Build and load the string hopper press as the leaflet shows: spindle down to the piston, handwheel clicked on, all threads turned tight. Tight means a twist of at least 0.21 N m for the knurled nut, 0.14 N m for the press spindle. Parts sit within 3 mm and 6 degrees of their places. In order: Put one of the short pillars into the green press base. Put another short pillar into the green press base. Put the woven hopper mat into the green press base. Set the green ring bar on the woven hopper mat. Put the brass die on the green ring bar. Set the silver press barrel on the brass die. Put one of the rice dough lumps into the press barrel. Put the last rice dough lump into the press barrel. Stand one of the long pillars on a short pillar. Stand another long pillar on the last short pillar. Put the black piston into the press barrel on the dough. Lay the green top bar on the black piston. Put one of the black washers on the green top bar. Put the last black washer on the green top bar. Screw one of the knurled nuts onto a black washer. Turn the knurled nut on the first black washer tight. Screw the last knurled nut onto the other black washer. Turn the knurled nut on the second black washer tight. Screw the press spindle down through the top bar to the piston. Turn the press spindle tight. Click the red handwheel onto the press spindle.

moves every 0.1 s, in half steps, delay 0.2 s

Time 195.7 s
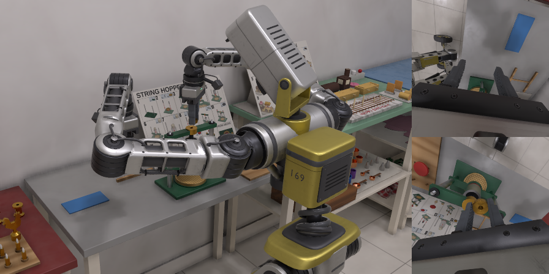C525 R488649606501600499477500403028e551606634 L442658561500600500439500580059e448622492

R445502495501490502500
R471500500501494502500
R489500502
hold
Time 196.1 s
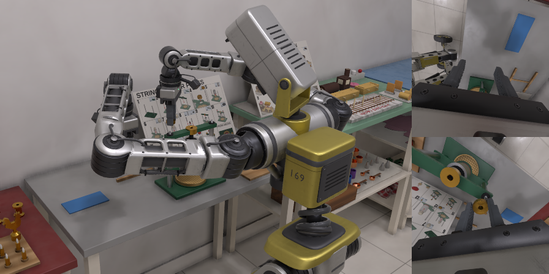C525 R474650605501600499487500401028e542608624 L442658561500600500439500580059e448622492

hold
R506506491
R511514481
R510518482
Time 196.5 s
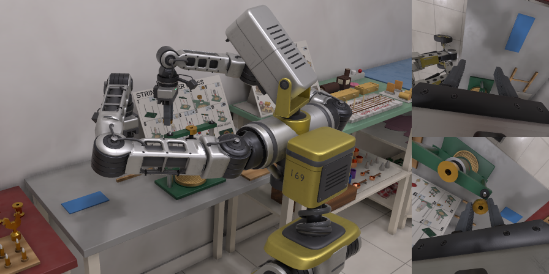C525 R473650605501600500488500401028e541608623 L442658561500600500439500580059e448622492

R506516491
R502510499
R500504500
hold
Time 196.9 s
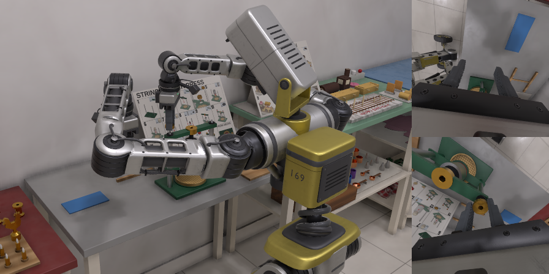C525 R475653602501600500488500401028e542609625 L442658561500600500439500580059e448622492

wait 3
R500502500
R500506500
R501510502
R503510501
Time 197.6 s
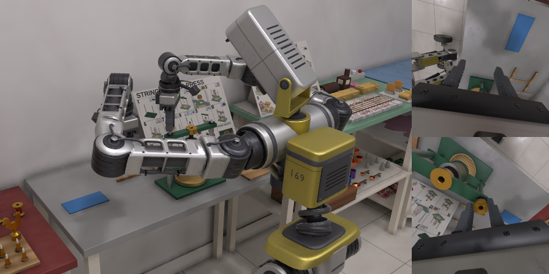C525 R475654602501600500488500401028e542609625 L442658561500600500439500580059e448622492

R502508499
hold
hold
R500502500500544500500
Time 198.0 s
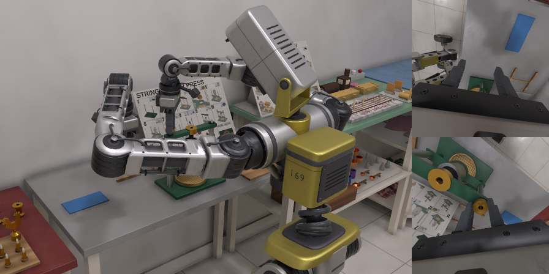C525 R475656602500600500488500401028e542610625 L442658561500600500439500580059e448622492

R499502498500588500500
R499504498500604500500e501486494
R499504498500604500500
R499502498500604500500
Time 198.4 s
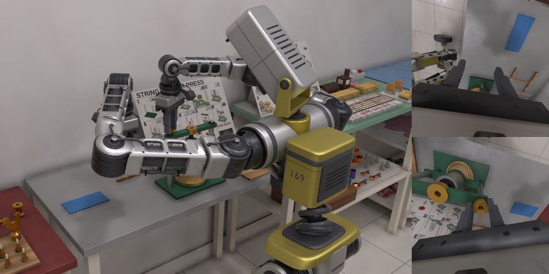C525 R475656602500600500448500414028e542609625 L442658561500600500439500580059e448622492

R499502498500606500500
R500502500500606500500
R500502500500604500500
R500502500500604500500
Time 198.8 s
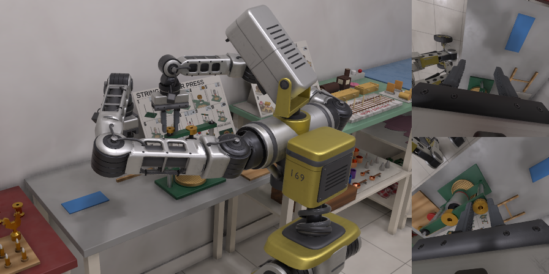C525 R474656601500600500403500476028e542607624 L442658561500600500439500580059e448622492

R498502501500606500500e501484490
R498502501502606499500
R500504500502606499500
R500502500500604500500
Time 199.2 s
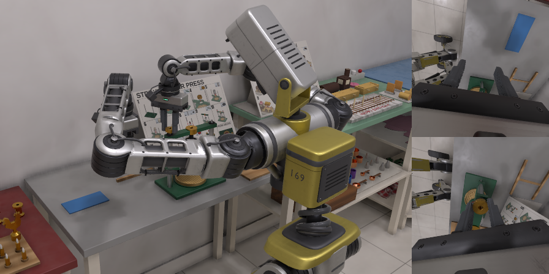C525 R474656601500600500414500552028e543604623 L442658561500600500439500580059e448622492

R500502500500604500500
R500502500500606500500
R500502500500606500500
R500502500500604500500e503482486
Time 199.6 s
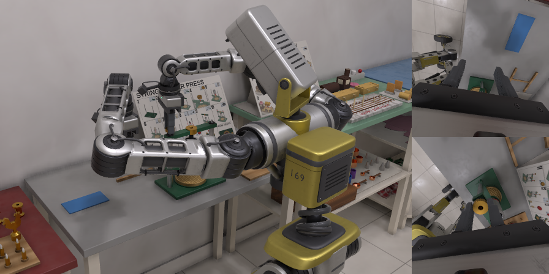C525 R474656602500600500476500597028e543601621 L442658561500600500439500580059e448622492

R500502500500604500500
R500502500500604500500
R500502500500606500500
R500502500500606500500
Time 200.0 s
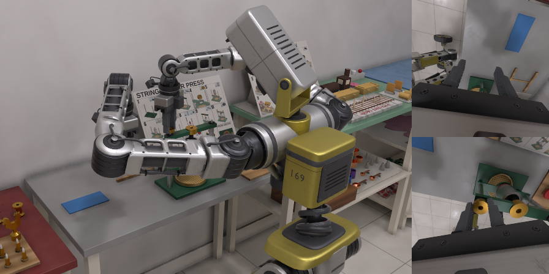C525 R474656602500600500552500586028e544598618 L442658561500600500439500580059e448622492

R502502499500604500500
R502502499500604500500
R502502499499606498500e500492493
R502502499500606500500
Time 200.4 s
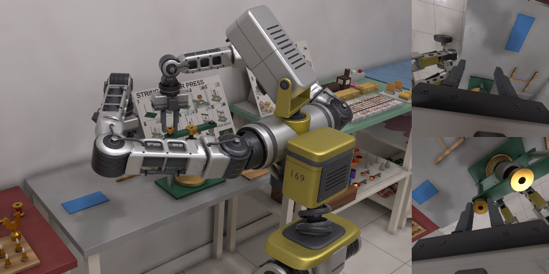C525 R474656602500600500599500514028e545594615 L442658561500600500439500580059e448622492

R502502499500604500500e500500500
R502502499499604498500
R502502499500598500500
R500502500500562500500
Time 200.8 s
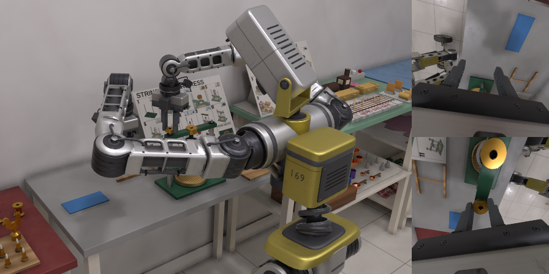C525 R474656602500600500585500448028e545593615 L442658561500600500439500580059e448622492

hold
R500502500500504500500
hold
hold
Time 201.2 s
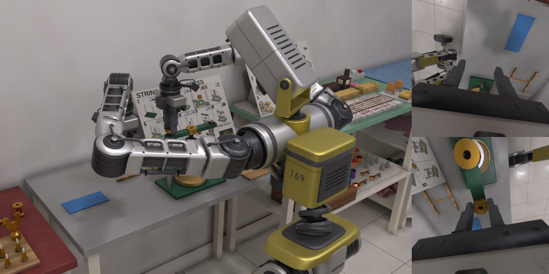C525 R475656602500600500560500420028e545592613 L442658561500600500439500580059e448622492

R499502498500454500511
R496502498500408500500
R496502498500390500500
R498500501500392500500
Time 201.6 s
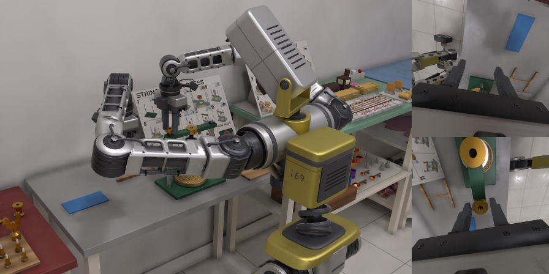C525 R474656602500600500576500435039e545593614 L442658561500600500439500580059e448622492

R500500500500392500500
R500500500500392500500
R500500500500392500500
R501500502500392500500
